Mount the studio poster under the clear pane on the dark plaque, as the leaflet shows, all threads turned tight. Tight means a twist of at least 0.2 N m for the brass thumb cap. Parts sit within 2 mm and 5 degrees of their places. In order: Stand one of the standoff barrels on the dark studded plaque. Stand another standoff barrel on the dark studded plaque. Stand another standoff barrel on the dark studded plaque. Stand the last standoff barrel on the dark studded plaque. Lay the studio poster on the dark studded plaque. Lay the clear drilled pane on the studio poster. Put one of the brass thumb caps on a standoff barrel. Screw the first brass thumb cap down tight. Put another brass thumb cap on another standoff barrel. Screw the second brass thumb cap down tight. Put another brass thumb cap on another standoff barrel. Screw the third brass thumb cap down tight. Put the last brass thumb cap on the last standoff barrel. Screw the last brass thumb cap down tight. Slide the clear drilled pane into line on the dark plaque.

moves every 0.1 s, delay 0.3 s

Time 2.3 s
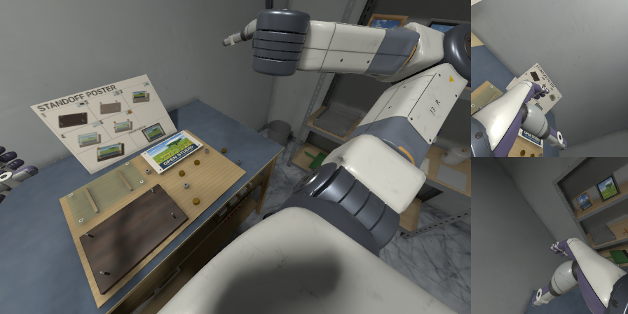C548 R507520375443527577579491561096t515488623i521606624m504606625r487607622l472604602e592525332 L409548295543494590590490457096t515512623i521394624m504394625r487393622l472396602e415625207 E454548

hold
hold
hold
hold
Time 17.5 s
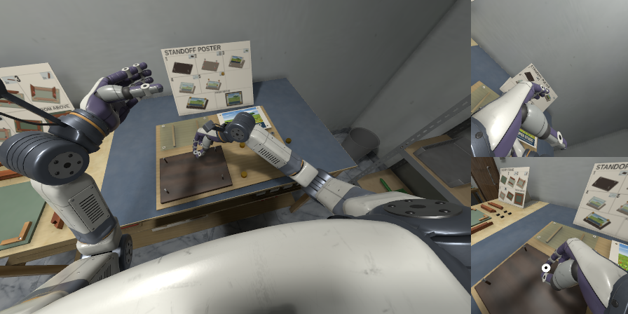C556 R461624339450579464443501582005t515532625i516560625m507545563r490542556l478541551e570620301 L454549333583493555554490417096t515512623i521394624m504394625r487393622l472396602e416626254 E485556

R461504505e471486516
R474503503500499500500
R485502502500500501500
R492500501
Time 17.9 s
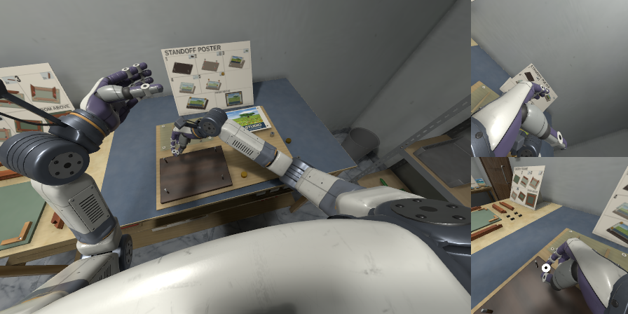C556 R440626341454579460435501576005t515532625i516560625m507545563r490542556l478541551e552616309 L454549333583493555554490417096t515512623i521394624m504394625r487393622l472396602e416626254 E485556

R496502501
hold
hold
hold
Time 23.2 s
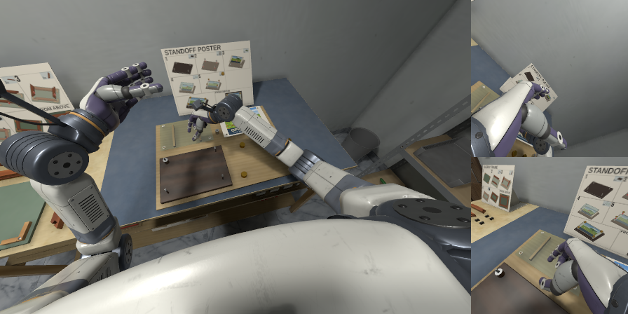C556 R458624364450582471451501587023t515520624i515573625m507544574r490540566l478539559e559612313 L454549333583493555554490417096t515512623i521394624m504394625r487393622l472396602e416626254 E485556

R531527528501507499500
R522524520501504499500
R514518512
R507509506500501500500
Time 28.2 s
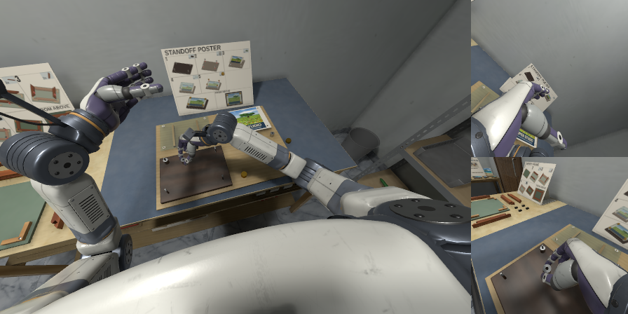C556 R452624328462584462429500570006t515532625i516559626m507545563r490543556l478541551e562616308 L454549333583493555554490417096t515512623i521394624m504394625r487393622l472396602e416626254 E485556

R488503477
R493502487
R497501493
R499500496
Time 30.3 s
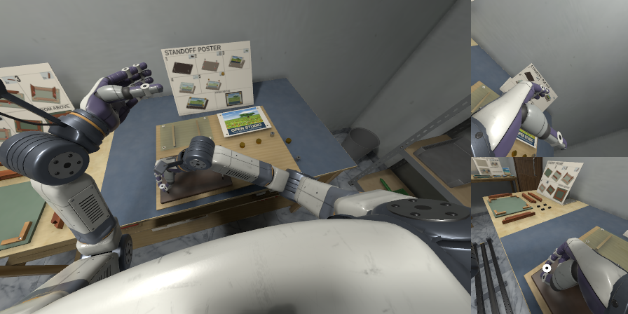C556 R439628305466584458423501564006t517532624i516559626m507545563r490543556l478541551e550621302 L454549333583493555554490417096t515512623i521394624m504394625r487393622l472396602e416626254 E485556

R500513500
R500515500
R500515500
R500513500t500512497
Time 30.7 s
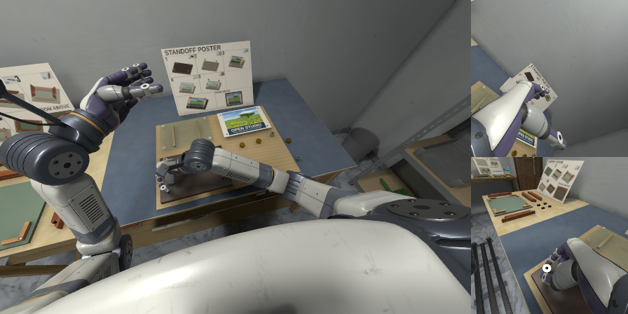C556 R439630305466584458423500564006t517532624i516559626m507545563r490543556l478541551e551622301 L454549333583493555554490417096t515512623i521394624m504394625r487393622l472396602e416626254 E485556

R500510500
R500506500
hold
hold
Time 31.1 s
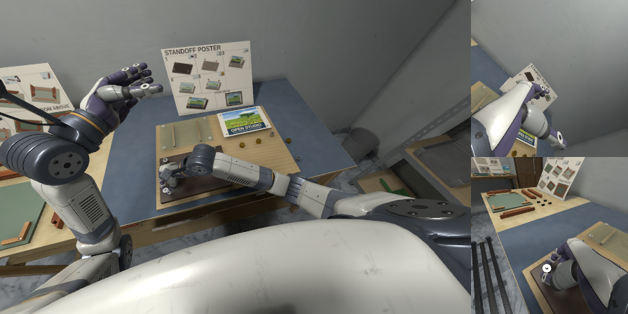C556 R439636305466584458423501564006t517532624i516559626m507545563r490543556l478541551e552623299 L454549333583493555554490417096t515512623i521394624m504394625r487393622l472396602e416626254 E485556

hold
Rt500506498i500494498
Rt500499500i500499500
Rt500498500i500502500
Rt500496500i500504500
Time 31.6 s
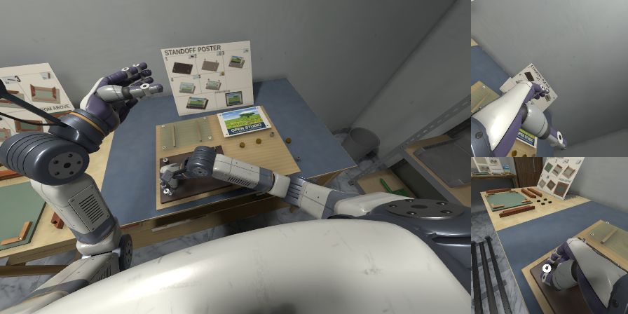C556 R439638305466584458423500564006t516531624i516559626m507545563r490543556l478541551e552624299 L454549333583493555554490417096t515512623i521394624m504394625r487393622l472396602e416626254 E485556

Rt500490500i500512500m500500502r500499502l500500502
Rt499488500i499514500m500498506r501497503l500499504
Rt499493500i499510500m500499504r500499505l500499503
Rt499498500m499500506r500499503l501498505
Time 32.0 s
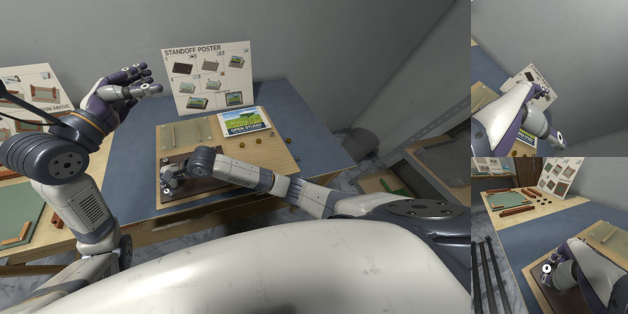C556 R439638305466584458423500564009t516529625i516561626m507545563r490543556l478541551e552624299 L454549333583493555554490417096t515512623i521394624m504394625r487393622l472396602e416626254 E485556

Rm499500506r500501505l500500503
Rt500501500r500499505
Rr500499505l500500502
R500499500m500500502
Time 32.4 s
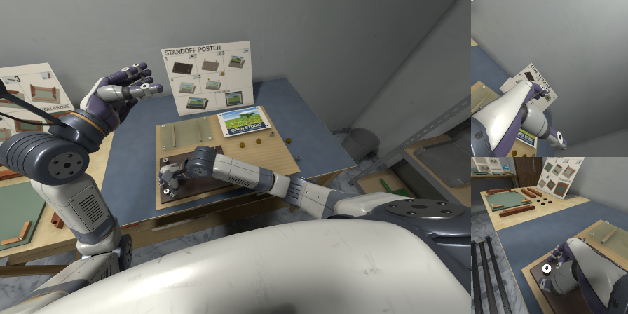C556 R439638305466584458423500564025t515519625i515574626m507544568r490541560l478540555e552624298 L454549333583493555554490417096t515512623i521394624m504394625r487393622l472396602e416626254 E485556

R500493500
R500483500l501500501
R506473505
R517467512l501499501
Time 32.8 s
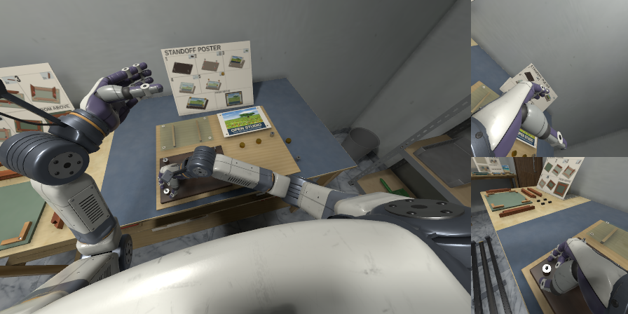C556 R439638305466584458423500564024t515520625i515574626m506543573r490540566l478540558e552624299 L454549333583493555554490417096t515512623i521394624m504394625r487393622l472396602e416626254 E485556

R529471520500501500500
R540484527500503501500
R546495531499506501500
R549499532499509501500
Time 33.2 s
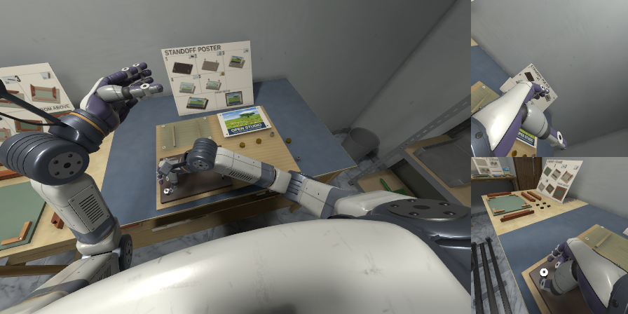C556 R441628307466584458423500564024t515520625i515574626m506543574r490540566l479540559e553621302 L454549333583493555554490417096t515512623i521394624m504394625r487393622l472396602e416626254 E485556

R549500532500512501500
R548501532500514501500
R548501532499516501500
R548500531499517501500
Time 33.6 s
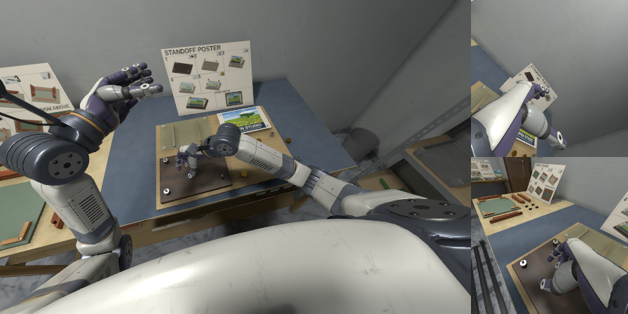C556 R458624319462583461428500569024t515520625i515574626m506543574r490540566l479539560e568619303 L454549333583493555554490417096t515512623i521394624m504394625r487393622l472396602e416626254 E485556

R548500531500518501500e540490485
R548500531500519501500
R547500531500519501500
R547501530499520501500
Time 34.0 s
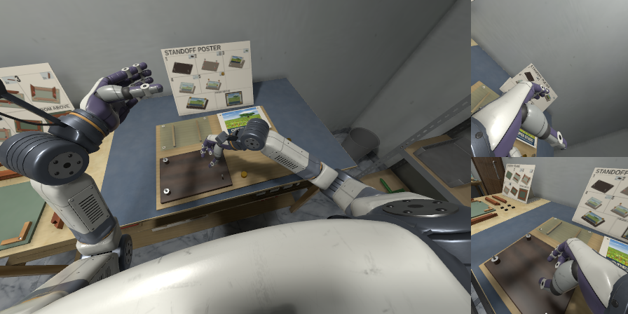C556 R477624332453583469444499583024t515520625i515574626m506543574r490540566l479539560e585617298 L454549333583493555554490417096t515512623i521394624m504394625r487393622l472396602e416626254 E485556

R547501530499520501500
R547501530499520502500
R547500530500519502500
R547501531500519501500
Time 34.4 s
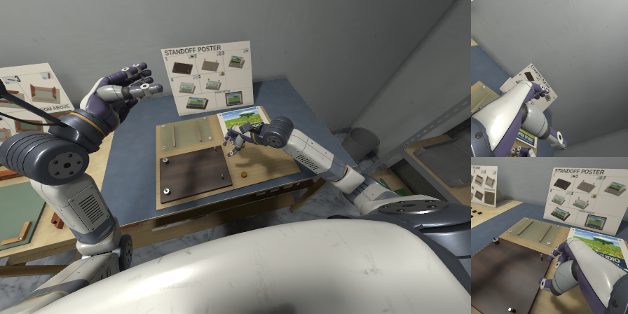C556 R496624344445582482468499595024t515520625i515574626m506543574r490540566l479539560e599613291 L454549333583493555554490417096t515512623i521394624m504394625r487393622l472396602e416626254 E485556

R547501531500519501500
R547501531500518501500
R547504531500517501500
R546510530500515501500
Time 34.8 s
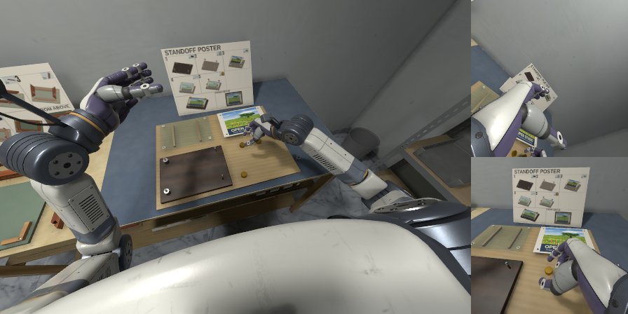C556 R514624357440580497494499600024t515520625i515574626m506543574r490540566l479539560e608610284 L454549333583493555554490417096t515512623i521394624m504394625r487393622l472396602e416626254 E485556

R541519527499513501500
R534525523500510500500
R526525517500507500500
R517519512
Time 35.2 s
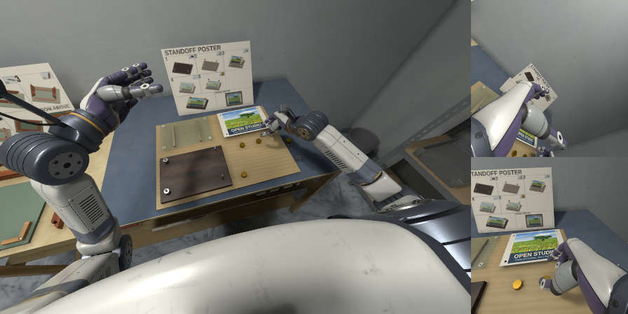C556 R533626370440579511517500599024t515520625i515574626m506543574r490540566l479539560e613607280 L454549333583493555554490417096t515512623i521394624m504394625r487393622l472396602e416626254 E485556

R510512507
R505507504
R503503501
R501501500
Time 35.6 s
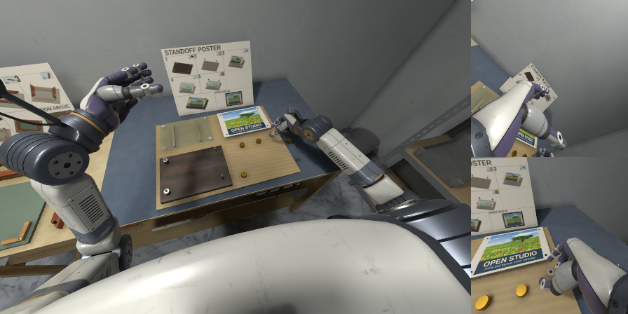C556 R544635377441579517527500596024t515520625i515574626m506543574r490540566l479539560e613608277 L454549333583493555554490417096t515512623i521394624m504394625r487393622l472396602e416626254 E485556

hold
hold
hold
hold
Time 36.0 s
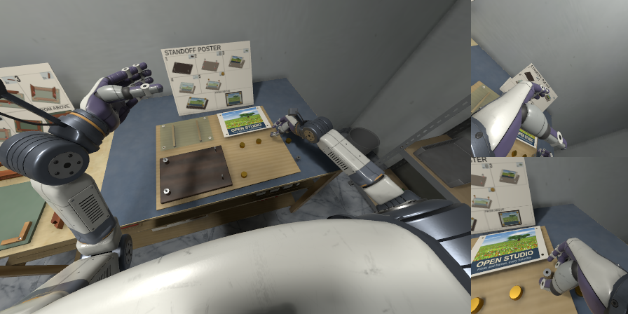C556 R546637378441579517527500596024t515520625i515574626m506543574r490540566l479539560e613608277 L454549333583493555554490417096t515512623i521394624m504394625r487393622l472396602e416626254 E485556

R500503500t500506500i500494500
R500507500
R500511499i500493500
R500511499t500505500i500493500
R500509500t500504500i500493500
R500506500t500505500i500493500
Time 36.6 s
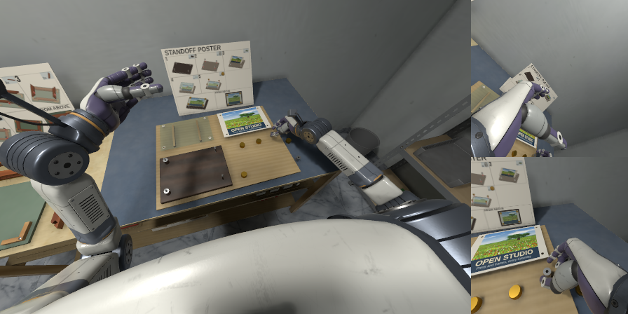C556 R546638378441579517527500596017t515525625i515569626m506543574r490540566l479539560e613609277 L454549333583493555554490417096t515512623i521394624m504394625r487393622l472396602e416626254 E485556

R500503500t500505500i501493500
Rt500505500i501493500
Rt499501500i500496499
Rt500505498i501493497m500500499r500500499l500500499
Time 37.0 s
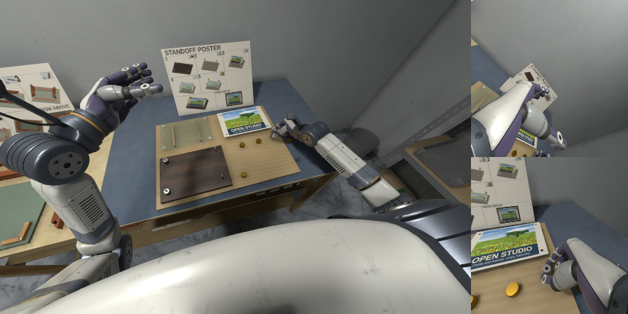C556 R546642378441579517527500596008t515530625i516562626m506544574r490540566l479539560e612610276 L454549333583493555554490417096t515512623i521394624m504394625r487393622l472396602e416626254 E485556

Rt501510497i502489496m500500497r500500497l500500498
Rt501513496i502488496l501500497
Rt501513496m500500497r500500497
Rt501513496i501488496m500500497r500500497l501501497
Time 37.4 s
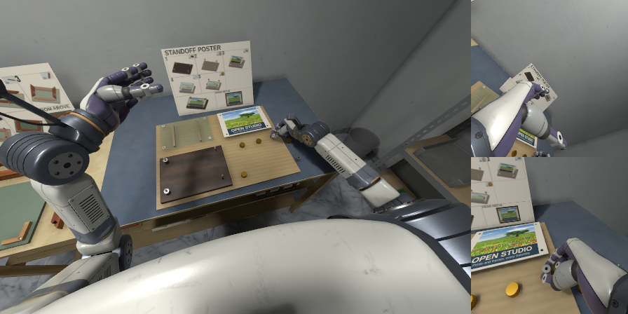C556 R546642378441579517527500596006t515530625i516559626m506544574r490540566l479539559e612610276 L454549333583493555554490417096t515512623i521394624m504394625r487393622l472396602e416626254 E485556

Rm500500497r500500497
R500494500m500500497r500500497l500500498e503495502
R500483500m500500497r500500497l500500498e506492505
R495470498500498500500e508488509
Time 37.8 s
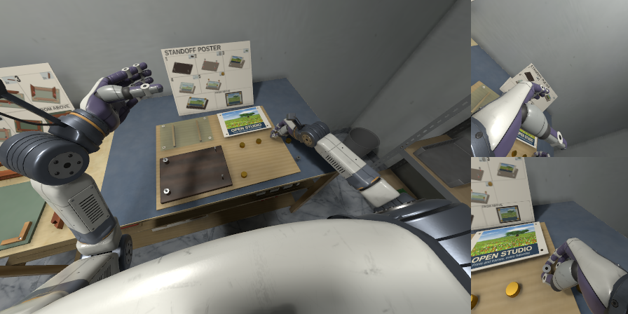C556 R546642378441579517527500596005t515531624i516559626m506544570r490540562l479539556e612610276 L454549333583493555554490417096t515512623i521394624m504394625r487393622l472396602e416626254 E485556

R486460495500494500500m500500497r500501497l500501498
R474461491500489500500
R460473486500486500500t502512497m500500497l500501498
R450488482500483500500
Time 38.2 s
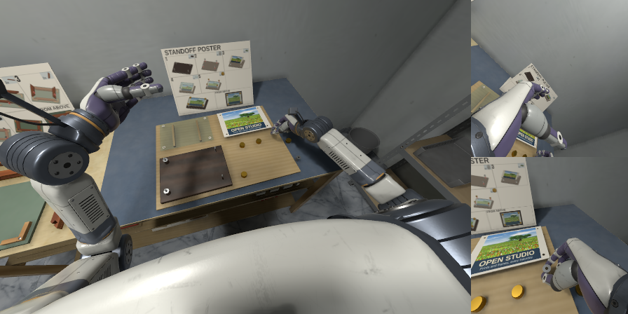C556 R544634378440579516526500597005t515531624i516559626m506544567r490540559l479540553e614607277 L454549333583493555554490417096t515512623i521394624m504394625r487393622l472396602e416626254 E485556

R445496481500481500500m500501498r500501499l500501499
R445499481500480500500
R445500480499480500500
R445500480499481500500m500500499r499502499
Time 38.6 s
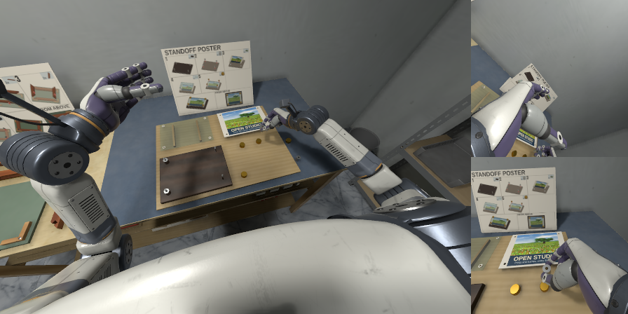C556 R528624371439579504506500600005t515531624i516559626m506544564r490540557l478541551e612605284 L454549333583493555554490417096t515512623i521394624m504394625r487393622l472396602e416626254 E485556

R445501480500482501500
R447502481500484501500
R452504482500487500500
R461504486500491500500
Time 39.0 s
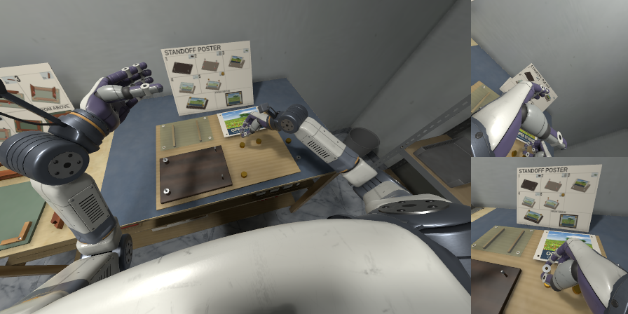C556 R506624363440579487479500598006t516531624i516559626m506545563r490542556l478541551e603609292 L454549333583493555554490417096t515512623i521394624m504394625r487393622l472396602e416626254 E485556

R473504489
R484503493500498500500
R491502496
R496501499
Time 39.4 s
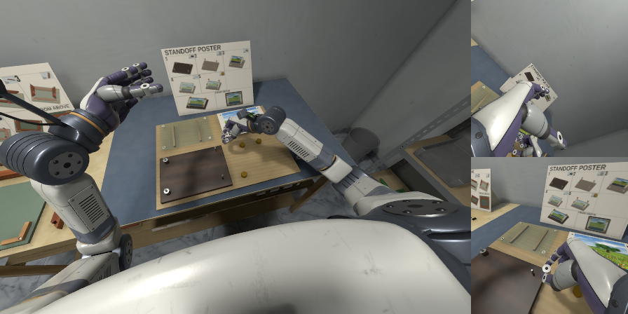C556 R488626356443579477463500593006t516531624i516559626m506545563r490543556l478541551e592613299 L454549333583493555554490417096t515512623i521394624m504394625r487393622l472396602e416626254 E485556

hold
hold
hold
hold
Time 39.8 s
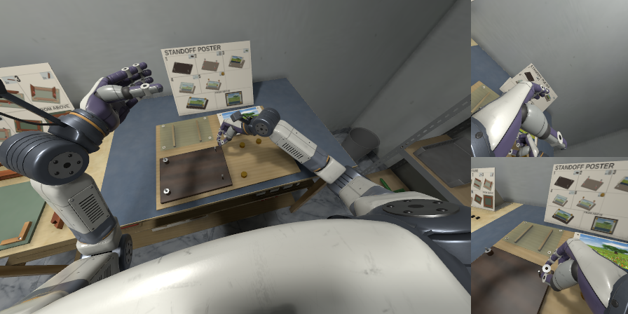C556 R485626355443579477463500593006t516531624i516559626m506545563r490543556l478541551e588614299 L454549333583493555554490417096t515512623i521394624m504394625r487393622l472396602e416626254 E485556

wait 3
R495500498
R491500496
R487500495
R488501495
R491503496
R496504498
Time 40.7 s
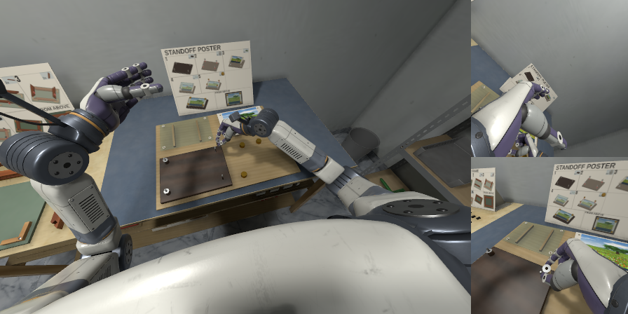C556 R483626354443579477463500593006t516531624i516559626m506545563r490543556l478541551e587615300 L454549333583493555554490417096t515512623i521394624m504394625r487393622l472396602e416626254 E485556

R499506500
R500506500
R500508500
R500510500
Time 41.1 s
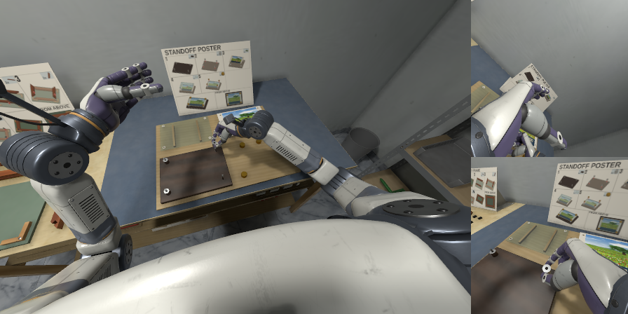C556 R480627352443579477463500593006t516531624i516559626m506545563r490543556l478541551e584616300 L454549333583493555554490417096t515512623i521394624m504394625r487393622l472396602e416626254 E485556

R500513500
R500515500
R500515500
R500513500
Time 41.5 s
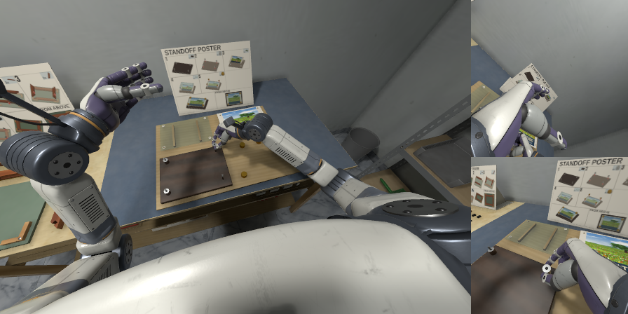C556 R480630352443579477463500593006t516531624i516559626m506545563r490543556l478541551e584617298 L454549333583493555554490417096t515512623i521394624m504394625r487393622l472396602e416626254 E485556

R500509500
R500506500
hold
hold
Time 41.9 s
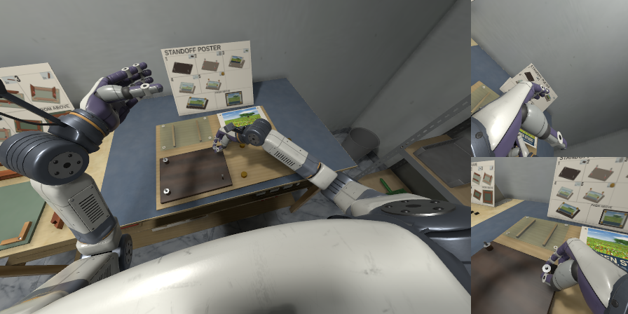C556 R480636352443579477463500593006t516531624i516559626m506545563r490543556l478541551e584618296 L454549333583493555554490417096t515512623i521394624m504394625r487393622l472396602e416626254 E485556

hold
Rt500506498i501494498
Rt500499500i500499500
Rt500498500i500502500
Rt500496500i499504500
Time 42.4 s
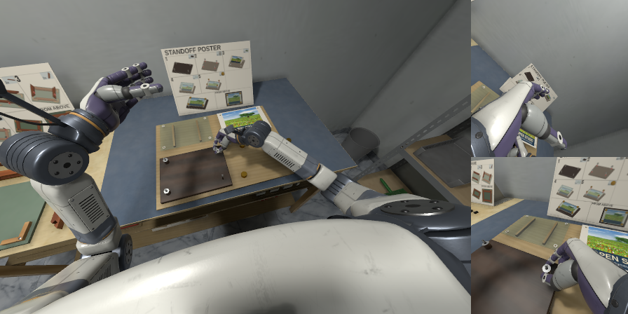C556 R480638352443579477463500593006t516531624i516559626m506545563r490543556l478541551e584619296 L454549333583493555554490417096t515512623i521394624m504394625r487393622l472396602e416626254 E485556

Rt500490500i499513499m500500502r500499502l500499502
Rt500488500i499515499m500497504r501497503l500499504
Rt500493500i500511500m500500505r500498506l500499503
Rt500498500i500504500m500500506r500499504l501499505
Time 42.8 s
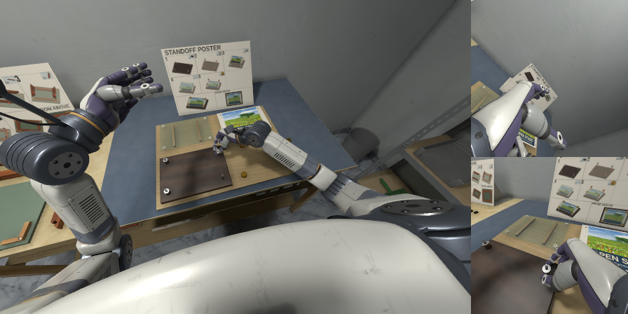C556 R480638352443579477463500593011t515528624i515561626m506545563r490543556l478541551e584619296 L454549333583493555554490417096t515512623i521394624m504394625r487393622l472396602e416626254 E485556

Rt500501500m500500506r500500503
Ri500499500m500500506r500500502l501499504
Rt500501500m500500504r500500502
R500499500r500500502
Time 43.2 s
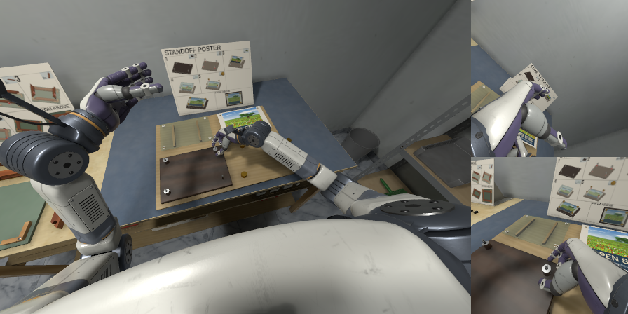C556 R480638352443579477463500593025t515519624i515574625m506544569r490540562l478540556e584619296 L454549333583493555554490417096t515512623i521394624m504394625r487393622l472396602e416626254 E485556

R500494500m500500501r500500502l500500501
R500484500r500500502
R507474500
R519466499
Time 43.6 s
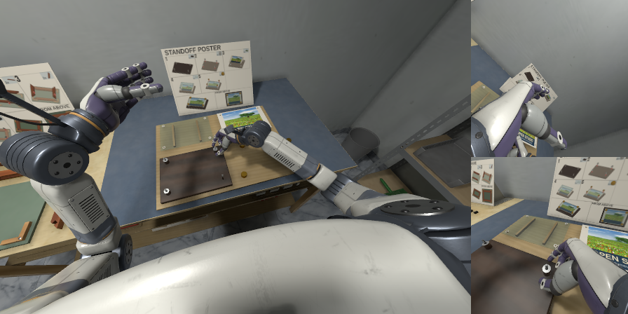C556 R480637352443579477463500593024t515520625i515574625m506544574r490540564l479539559e584619296 L454549333583493555554490417096t515512623i521394624m504394625r487393622l472396602e416626254 E485556

R534470498500502500500
R545483496500505500500
R553495494500508500500
R557499494500511500500
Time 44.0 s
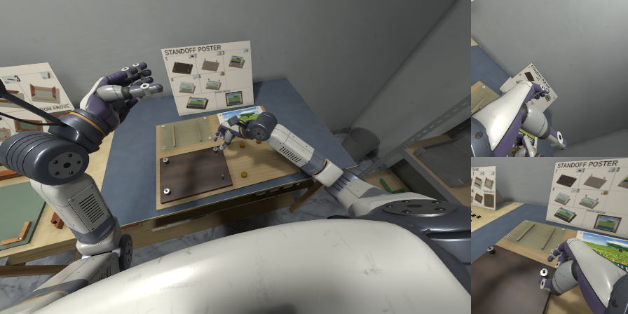C556 R485627352443579477463500593024t515520625i515574625m506544574r490540566l479539559e587616298 L454549333583493555554490417096t515512623i521394624m504394625r487393622l472396602e416626254 E485556

R557500494500513500500e548478466
R555500495500514500500
R555501494500515500500
R556501494499516500500
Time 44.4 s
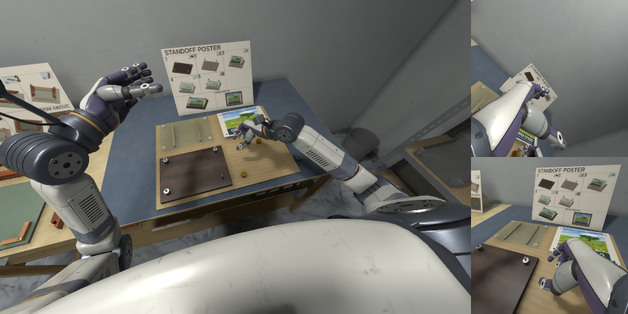C556 R505624350441579485475500597024t515520625i515574625m506544574r490540566l479539559e604610289 L454549333583493555554490417096t515512623i521394624m504394625r487393622l472396602e416626254 E485556

R556500494500516500500
R555500494500516500500
R556501494500516500500e521478455
R556502494500516500500
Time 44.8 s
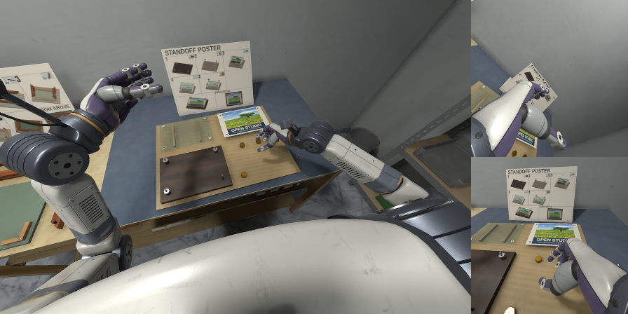C556 R527624349439579497496500600024t515520625i515574625m506544574r490540566l479539559e620600275 L454549333583493555554490417096t515512623i521394624m504394625r487393622l472396602e416626254 E485556

R554508494500515500500
R552517495500514500500
R545526496499511500500
R537530497499509500500
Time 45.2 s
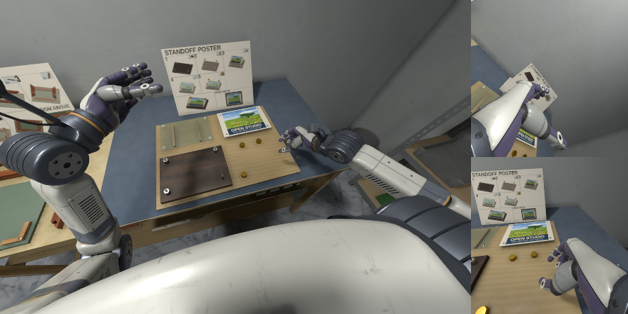C556 R549624347439579511517500598024t515520625i515574625m506544574r490540566l479539559e629591257 L454549333583493555554490417096t515512623i521394624m504394625r487393622l472396602e416626254 E485556

R526527497500506500500
R517521498
R510513499
R505507500
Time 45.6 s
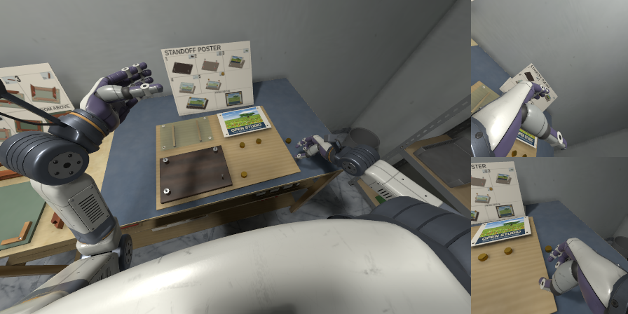C556 R566634346441579519531500595024t515520625i515574625m506544574r490540566l479539559e628592242 L454549333583493555554490417096t515512623i521394624m504394625r487393622l472396602e416626254 E485556

hold
R500501500
hold
hold
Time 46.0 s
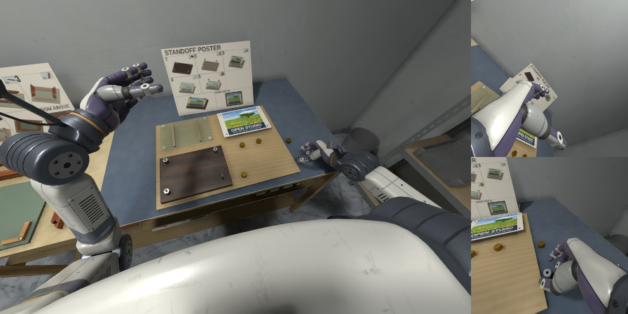C556 R570639345441578520533500595024t515520625i515574625m506544574r490540566l479539559e627593238 L454549333583493555554490417096t515512623i521394624m504394625r487393622l472396602e416626254 E485556

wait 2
R500503500t500505500i500495500
R500507499
R501510499t500505500i500494500
R501510499t500505500i500494500
R501509499i500494500
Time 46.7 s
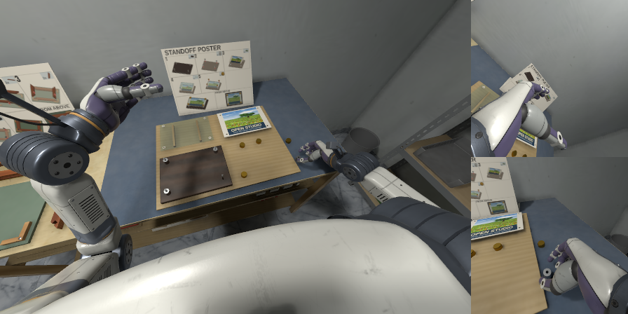C556 R570640345442579520533500595021t515522625i515572626m506544574r490540566l479539559e627593238 L454549333583493555554490417096t515512623i521394624m504394625r487393622l472396602e416626254 E485556

R500507500t499504500i500494500
Rt499504500i500494500e500500501
Rt499505500i500494500
Ri501494500
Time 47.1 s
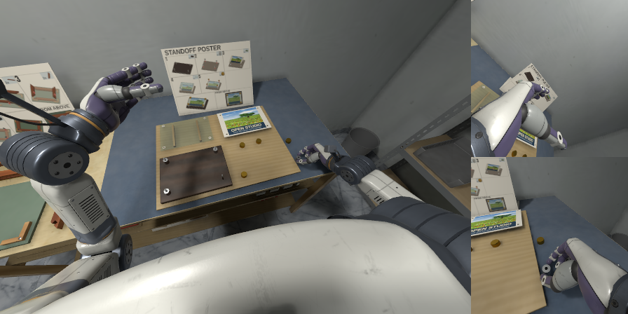C556 R570643345442579520533500595011t516528625i515565626m506544574r490540566l479539559e626594237 L454549333583493555554490417096t515512623i521394624m504394625r487393622l472396602e416626254 E485556

Rt500502499i501497499
Rt500506498i501494498m500500499r500500499l500500499
Rt500511497i501490496m500500497r500500497l501500497
Rt501513496i502489496
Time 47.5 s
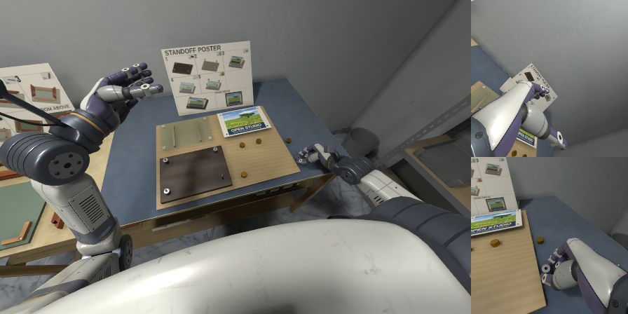C556 R570644345441578520533500595007t515530625i515560626m506544574r490540566l479539559e626594238 L454549333583493555554490417096t515512623i521394624m504394625r487393622l472396602e416626254 E485556

Ri502489496m500500497r500500497
Rm500500497r500500497l501500497
Rm500500497
R500498500m500500497r500500497
